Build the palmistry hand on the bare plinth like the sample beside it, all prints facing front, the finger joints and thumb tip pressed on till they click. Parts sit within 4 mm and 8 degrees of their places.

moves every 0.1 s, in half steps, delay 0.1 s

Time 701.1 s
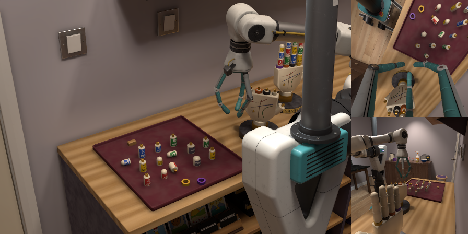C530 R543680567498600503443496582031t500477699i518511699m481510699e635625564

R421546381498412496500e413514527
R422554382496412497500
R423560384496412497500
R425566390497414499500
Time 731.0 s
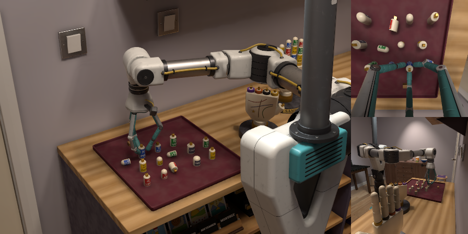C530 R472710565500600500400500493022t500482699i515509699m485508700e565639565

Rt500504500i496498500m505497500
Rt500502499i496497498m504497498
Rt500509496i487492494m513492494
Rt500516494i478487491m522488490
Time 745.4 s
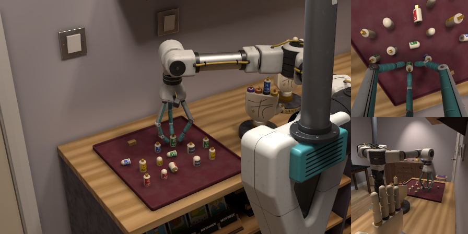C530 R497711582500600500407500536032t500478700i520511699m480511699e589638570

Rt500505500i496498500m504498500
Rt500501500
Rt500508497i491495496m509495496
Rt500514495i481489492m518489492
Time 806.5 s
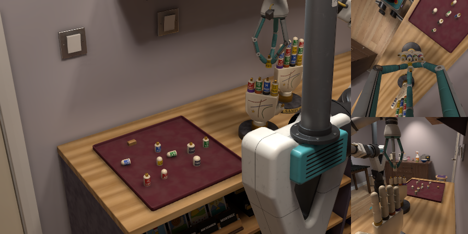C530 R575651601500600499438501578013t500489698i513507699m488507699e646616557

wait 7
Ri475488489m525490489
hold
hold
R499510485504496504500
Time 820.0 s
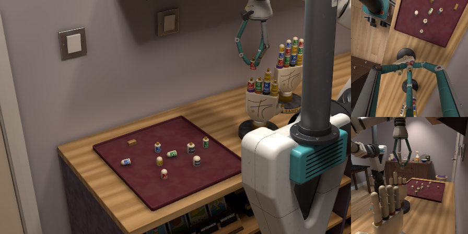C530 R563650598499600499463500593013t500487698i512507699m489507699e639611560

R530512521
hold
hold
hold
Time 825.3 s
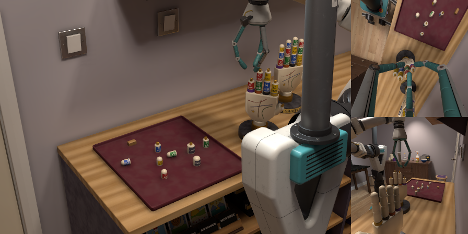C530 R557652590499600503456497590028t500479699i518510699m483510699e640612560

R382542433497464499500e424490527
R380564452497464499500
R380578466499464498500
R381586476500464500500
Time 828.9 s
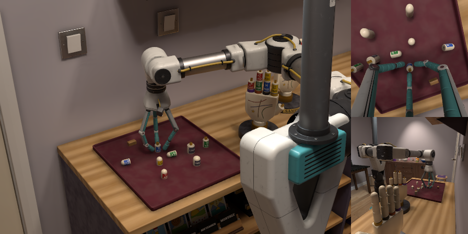C530 R485714573500600500406500535031t500478699i519511699m481511699e577633569

Rt500504499i495497499m505497499
Rt500501500i500500501m500500501
Rt500503499i496498499m504498499
Rt500512497i486492495m514492495
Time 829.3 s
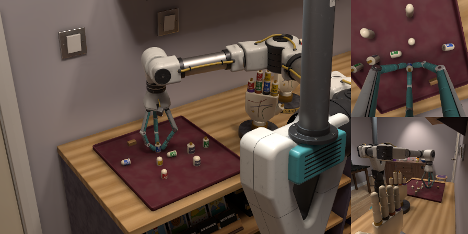C530 R485714573500600500406500535019t500484699i514508699m486508699e577633569

Rt500518494i478487491m522487491
Rt500518493i477486489m523487489
Rm523487490
hold
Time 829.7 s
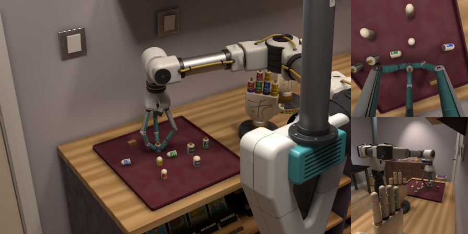C530 R485714573500600500406500535014t500488698i512507699m488507699e577633569

hold
R499474498
R504450498500502500500e507472501
R522420500500510500500
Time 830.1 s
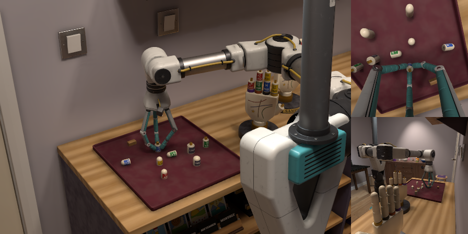C530 R485713573500600500406500535013t500488698i512507699m488507699e577633569

R547404501500518500500
R576398505500526500500
R596402508500532500500
R606408508499538498500
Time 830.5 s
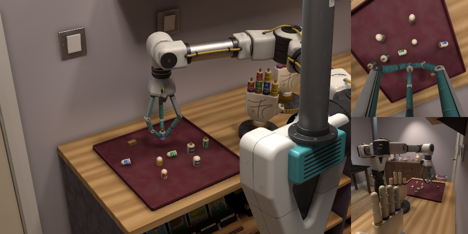C530 R491700574500600500409500542013t500488698i512507699m488507699e583625570

R612410509499540498500e606458501
R613412511499540498500
R613412516499540498500
R613416525499540498500
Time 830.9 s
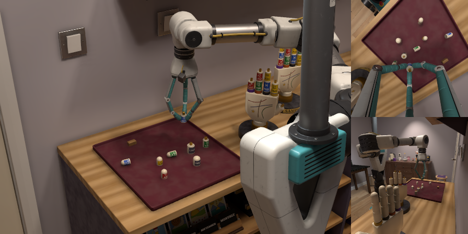C530 R508686576499600500420500560013t500488698i512507699m488507699e600619571

R612418532499540498500
R610422542499540498500
R609424549501540497500e589482481
R607428559501540497500
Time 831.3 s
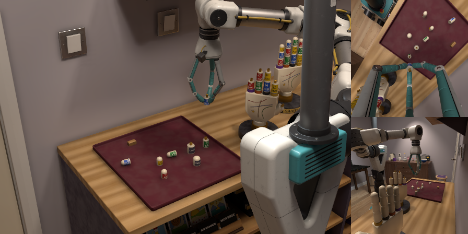C530 R526673580500600500436500577013t500488698i512507699m488507699e616615568

R606432566501540497500
R604436571500540500500
R602438575500540500500
R600440576500540500500e547490481
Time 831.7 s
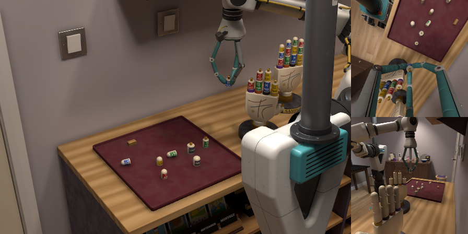C530 R544662591500600500454500589013t500488698i512507699m488507699e629613565

R593448570501536497500
R572470556501528497500
R550494538502520499500
R528506520502512499500
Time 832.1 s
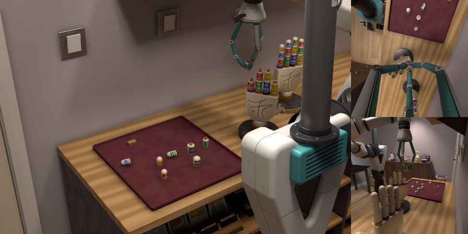C530 R559654602500600499473501596013t500488698i512507699m488507699e635611562

hold
R504500500
hold
hold
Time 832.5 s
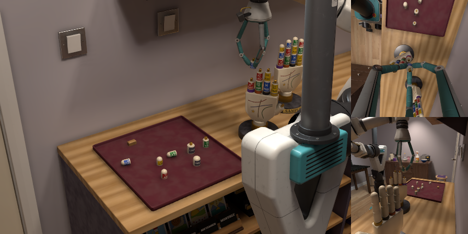C530 R562655605500600500478500598013t500488698i512507699m488507699e637612561

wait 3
R496512488503490501500
R493526481503482501500
R495536480503482501500
R496536487503488501500
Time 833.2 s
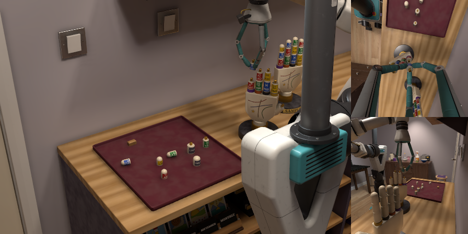C530 R562657604500600501475499597013t500488698i512507699m488507699e638613561

R499530494
R498526496
R498524496
R500526496
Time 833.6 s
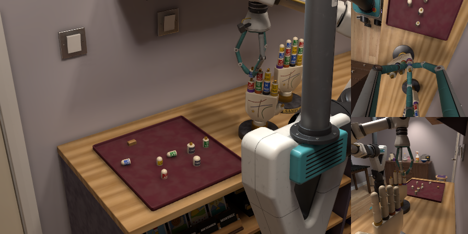C530 R562662603500600502470498595013t500488698i512507699m488507699e640616561

R500528496
R501534497t500516495m524488490
R501530497
Rt500516494m522487490
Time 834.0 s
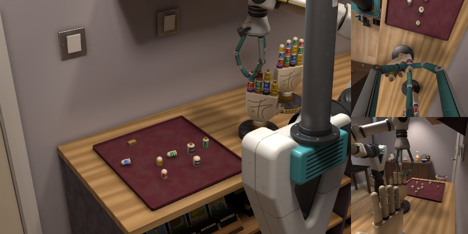C530 R561665603499600503469497595013t500488698i511508698m488507699e641617560

R501514497
R502508499
R502502499
R504498498
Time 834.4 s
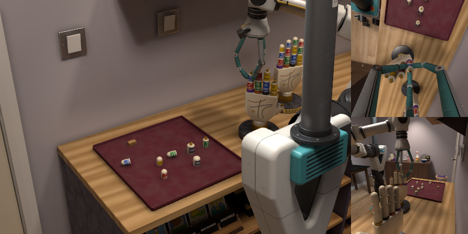C530 R561666603499600503469497595013t500489697i512508698m488508698e641618560

R503498496
hold
hold
hold
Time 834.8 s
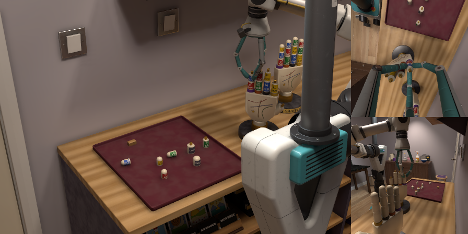C530 R562666603499600502469498595013t500488697i512508698m488507698e641617560

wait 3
Rt500508498i489493496m512493496
Rt500501500i500500501m500500501
Rt500499500i501500500m499500500
Rt500499500i501501500m499501500
Rt500498499i501501499m499501499
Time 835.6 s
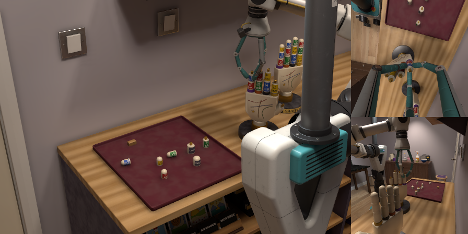C530 R562665603499600502469498595017t500487698i513509699m486508699e641617560

Rt500498500i502501500m498501500
Rt500498500
Rt500498500i502501500
R498484496t500497501i502501500m498501500
R498464496t500496501i502501500
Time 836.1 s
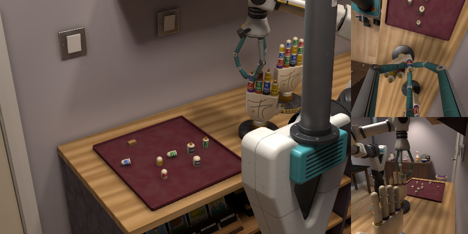C530 R562666603500600502470498595022t500484698i515510699m485509699e641617560

R492444484500490500500i502500501m498501501e491480500
R486436462500474500500t500498501e491476500
R474442439499454498500e490472498
R464460418499438498500e489482501
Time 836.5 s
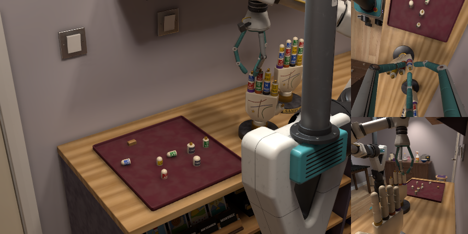C530 R561659601499600502465498594028t500480699i518510699m482511700e640615561

R455488413499426498500e487494504
R449512420499422498500e486504507
R446536435499420498500e479514512
R441562453499418498500e472520516
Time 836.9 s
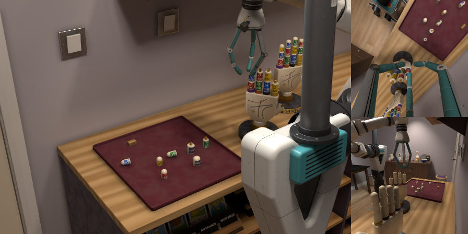C530 R554656589500600502434498575028t500480699i518510700m482511700e637612561

R436580469497418499500e467528519
R434592479497418499500e465532520
R434596484498418501500
R435596485500418500500
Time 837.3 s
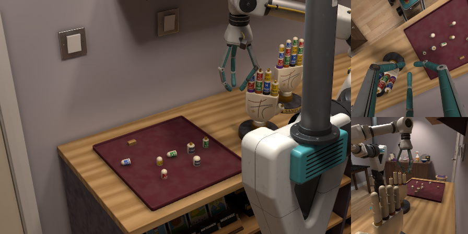C530 R545667584500600501408500538028t500480699i518510700m482511700e632615564

R435598485500418500500
R435598485500418500500
R435598485500418500500
R437596485500418500500e453538514
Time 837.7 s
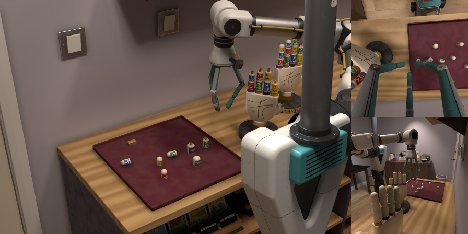C530 R534683582500600500400500494028t500480699i518510700m482511700e624622567

R446588486500432500500
R462576490501452502500
R479556493501474502500
R491532495
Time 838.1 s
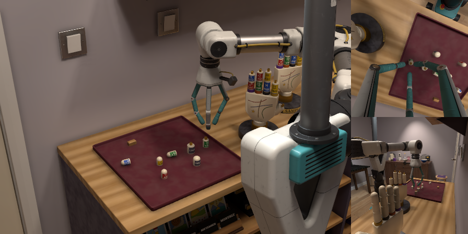C530 R525698580501600500410501456028t500480699i518510700m482511700e616627570

hold
hold
R501498497500500500500
R501498497
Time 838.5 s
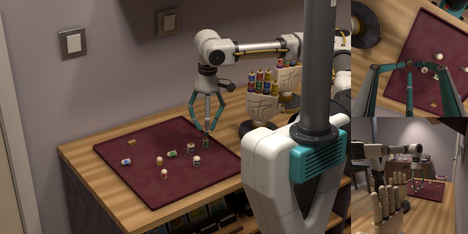C530 R524702580500600500413500452028t500480699i518510700m482511700e615629570

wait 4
R498512496t500498500i502501500m498500500
R498528496
R499544498i501501500
R499548498
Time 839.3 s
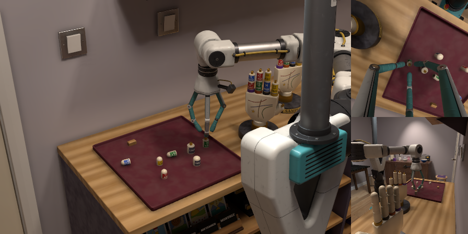C530 R524704580500600500413500452031t500478699i519511700m481511700e615630570

R499542498
R500532496
R501518497
R501508497
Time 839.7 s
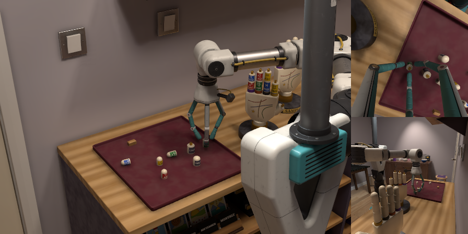C530 R524711580500600500413500452032t500478699i519511700m480511700e615633570

hold
hold
hold
Rt500503500i497498500m503499500
Rt500508500i492496500m505498500
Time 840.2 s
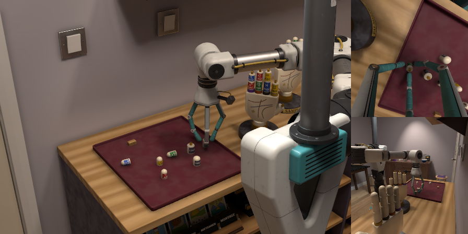C530 R524713580500600500413500452032t500478699i519511700m480511700e615634570

Rt500506500i495497500m505498500
Rt500505500i495497500m505497500
Rt500504500i497498500m505497500
Rt500504499i494496498m505497498
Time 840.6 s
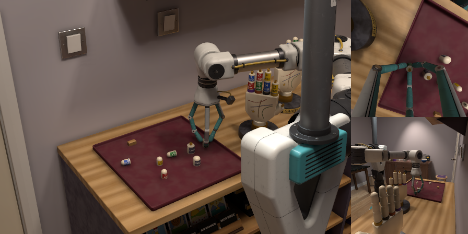C530 R524713580500600500412500452019t500485700i513508700m486508700e615634570

Rt500511496i485491494m514492494
Rt500518492i477487489m522487489
Rt500518492i476486488m523487489
Ri476486489m522486490
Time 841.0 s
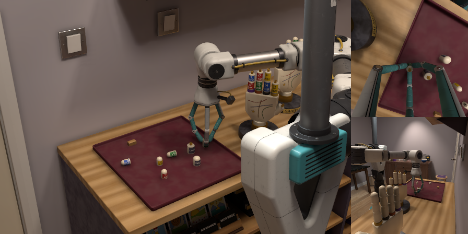C530 R524713580500600500412500452014t500487699i512507699m488507699e615634570

Rt500516494
hold
hold
R499476498
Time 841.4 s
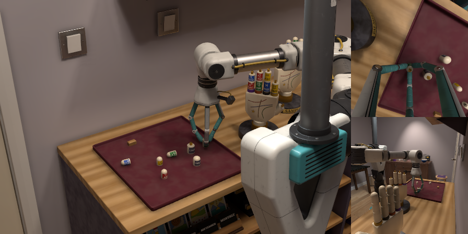C530 R524713580500600500412500452013t500488698i511507699m488507699e615634570

R502450499e506476499
R514418502500508500500e516462496
R532398506500518500500e532454493
R552388515500530500500
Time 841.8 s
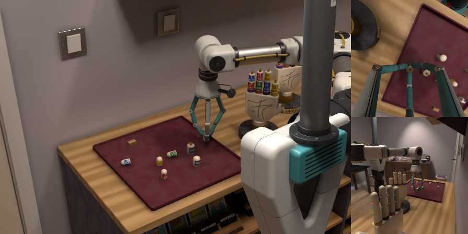C530 R525705580500600500412500453013t500488698i511507699m488507699e616631570

R568386520500538500500
R577386524499542498500
R581386524499544498500
R581386524499544498500
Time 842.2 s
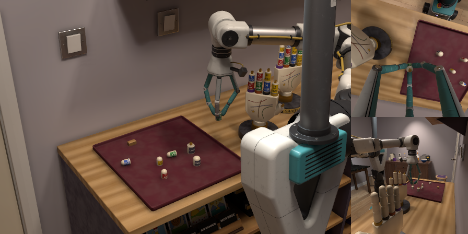C530 R536687584500600500404500472013t500488698i511507699m488507699e625624568

R581388524500546500500
R581388524500546500500e553468476
R581388524499546498500
R581386524499546498500
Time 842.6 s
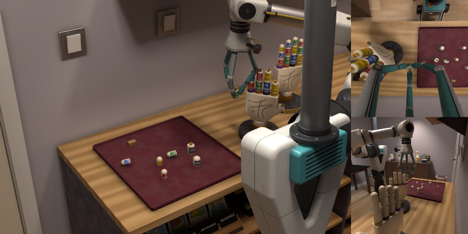C530 R549670588499600500400499497013t500488698i511507699m488507699e634619564

R583390524499546498500
R587400526501546497500
R594414527502546499500e547480472
R602446530502544499500e556488468
